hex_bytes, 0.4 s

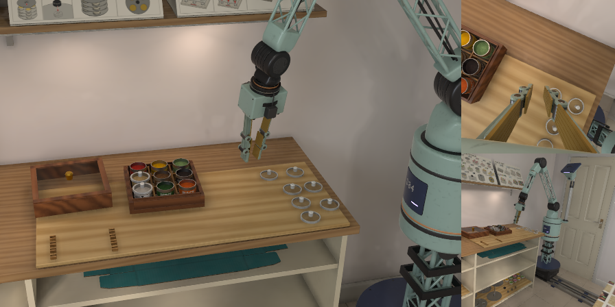R 88 957 1798, -12 98 16, 85 2 52, 32. Camera 1066, 1 47 88, 100 -2 0

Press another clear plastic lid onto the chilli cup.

72EA938EE7EF8408B1D0F
